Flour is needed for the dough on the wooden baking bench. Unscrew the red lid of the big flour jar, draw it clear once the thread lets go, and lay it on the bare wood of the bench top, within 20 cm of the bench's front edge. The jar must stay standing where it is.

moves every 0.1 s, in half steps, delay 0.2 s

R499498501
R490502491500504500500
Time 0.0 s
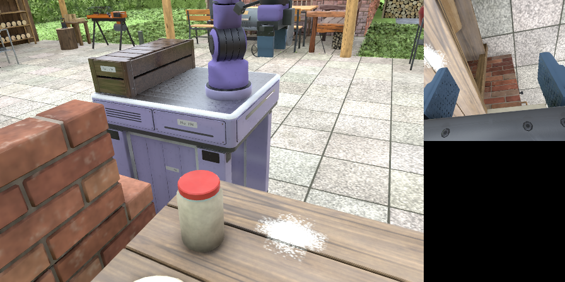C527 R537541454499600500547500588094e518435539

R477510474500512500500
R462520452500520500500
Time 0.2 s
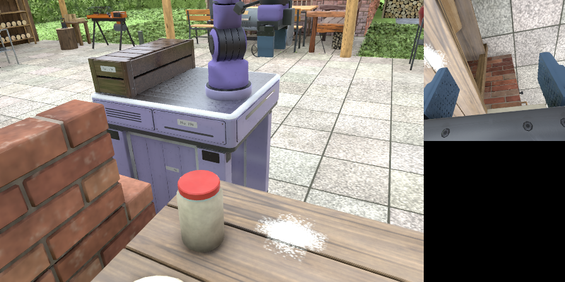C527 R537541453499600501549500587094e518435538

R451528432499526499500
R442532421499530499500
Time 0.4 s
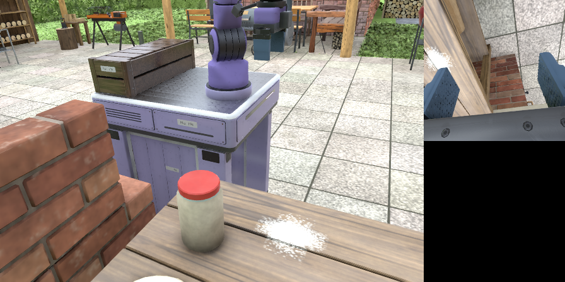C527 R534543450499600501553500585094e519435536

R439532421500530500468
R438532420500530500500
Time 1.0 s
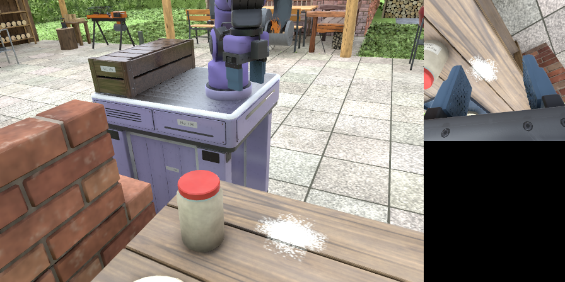C527 R515555421500600501580500560062e520445505

R442532421497530500500
R441532422499530501500
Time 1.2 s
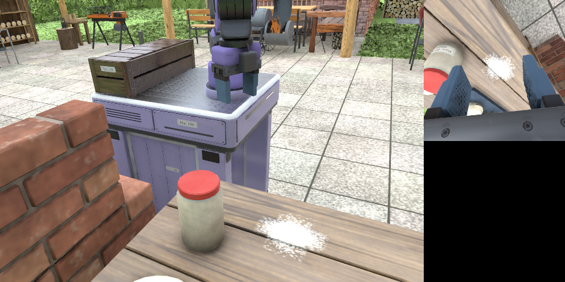C527 R510558414500600501585499552062e520447500

R444530422500530500500
R444530425499530499500
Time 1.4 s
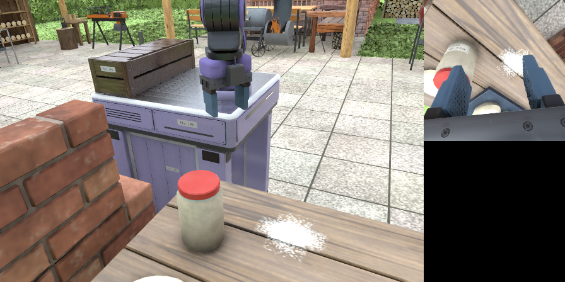C527 R502563402500600501592500540062e518455487

R447528430497528500500
R456522441499524501500
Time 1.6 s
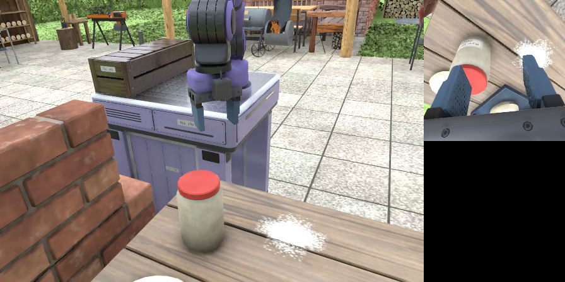C527 R498565395500600501595499532062e518458483

R468516458499516501500
R480508477497510500500
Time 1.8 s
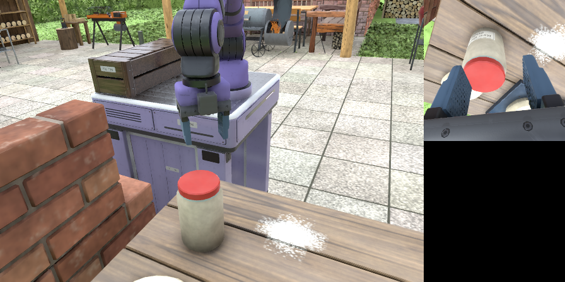C527 R492569388500600500598500522062e516464475

R493500493499504499500
hold
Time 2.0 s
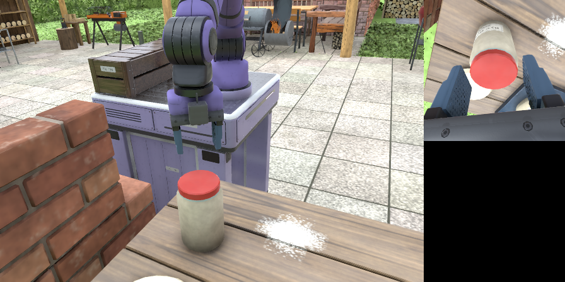C527 R489570383500600500599500516062e515468471

hold
hold
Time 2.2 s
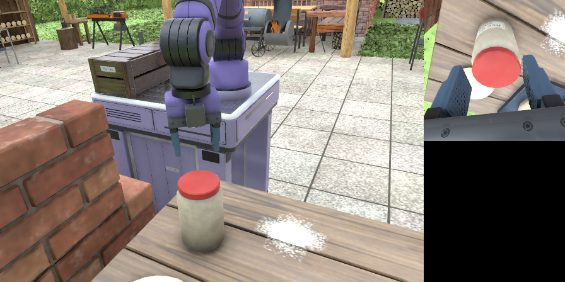C527 R489570383500600500599500515062e514469470

hold
hold
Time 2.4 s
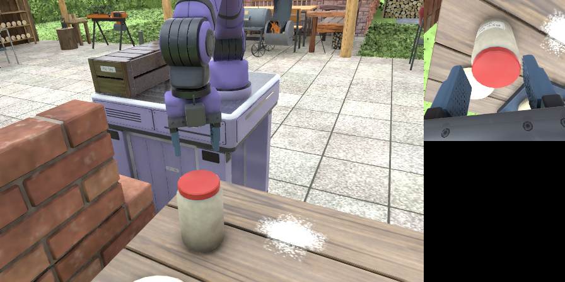C527 R489570383500600500599500515062e514469470

R499496504
R499494504
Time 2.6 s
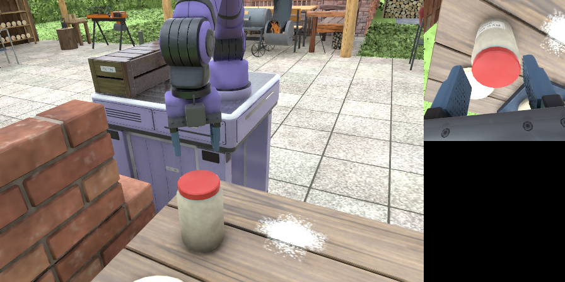C527 R489570383500600500599500515062e514469470

hold
hold
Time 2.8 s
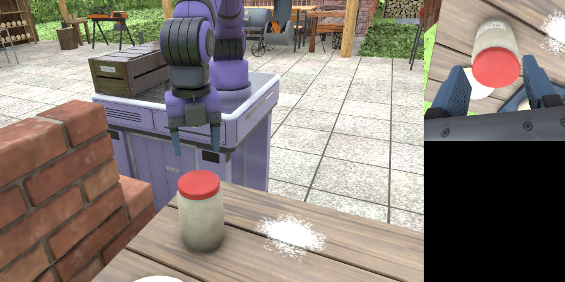C527 R489570383500600500599500515062e514469470

hold
R502508486
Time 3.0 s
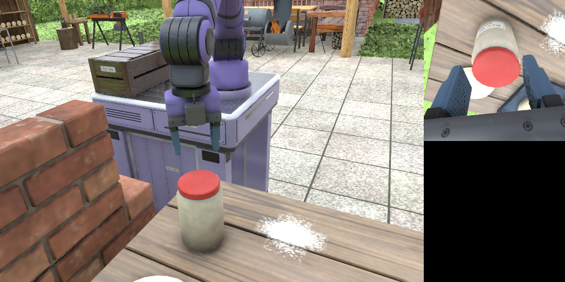C527 R489570383500600500599500515062e514469470

R503522467
R502536459
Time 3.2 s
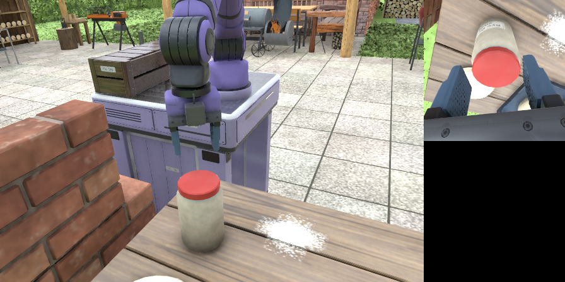C527 R489570383500600500599500515062e514469470

R500542462
R500538476
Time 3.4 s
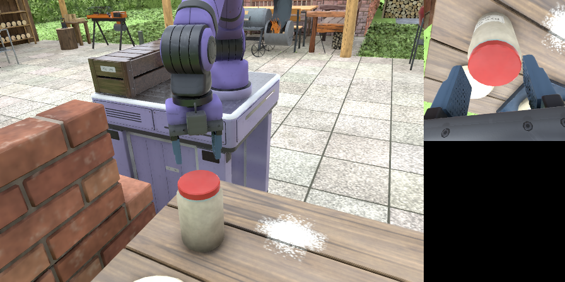C527 R490574378500600500599500515062e514472467

R500530492
R500520500
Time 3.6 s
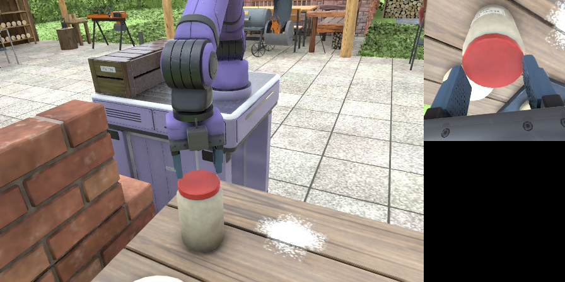C527 R490579374500600500599500515062e514477463

R499518501
hold
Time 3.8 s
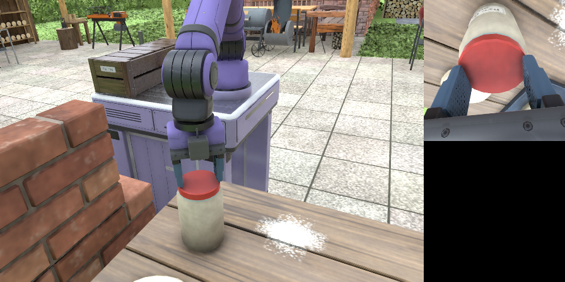C527 R490582373500600500599500515062e514480460

hold
R500522506
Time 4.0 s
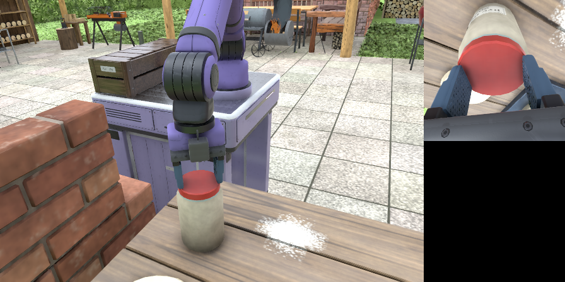C527 R490582373500600500599500515062e514480460

R500530506
R502538507500496500500
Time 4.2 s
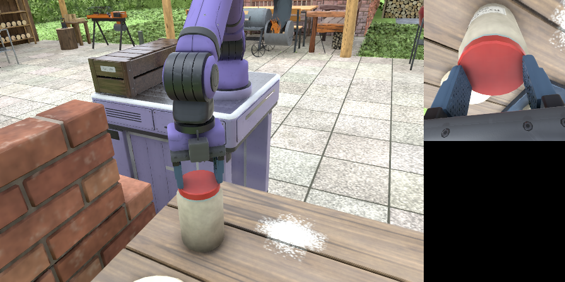C527 R490582373500600500599500515062e514481460

R502544507500488500500
R500544508499470499500
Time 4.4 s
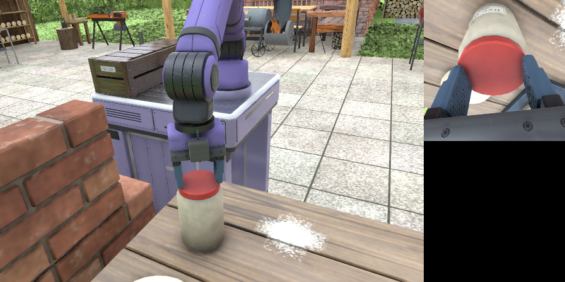C527 R490582373499600500599500516062e514481460

R499544507500450500500
R499544507500430500500
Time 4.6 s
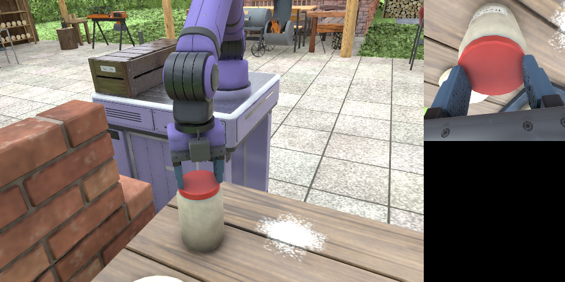C527 R490582373500600500598500521062e514481460

R499544507500412500500
R500540506500396500500
